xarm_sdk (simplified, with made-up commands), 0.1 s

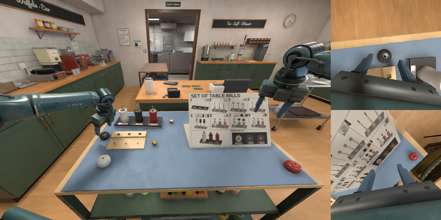R 578 -303 1079, 16 -6 -98, -37 -93 0, 62. L 495 440 925, 4 37 -93, 100 -10 1, 70. Base. Camera 117 19 1311, 84 18 -51, 21 -98 0
right.set_servo_cartesian([577.8, -302.8, 1079.1, -180.0, -10.0, -21.8])
right.set_gripper_position(483)
left.set_servo_cartesian([495.0, 439.7, 924.5, 179.5, -21.7, 84.6])
left.set_gripper_position(544)
base.move(0.0, 0.0, 0.0)

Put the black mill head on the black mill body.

right.set_servo_cartesian([577.8, -302.9, 1079.2, -180.0, -10.0, -21.8])
left.set_servo_cartesian([495.3, 441.2, 920.7, 179.7, -21.7, 84.5])
base.move(-0.1, 0.0, 0.0)
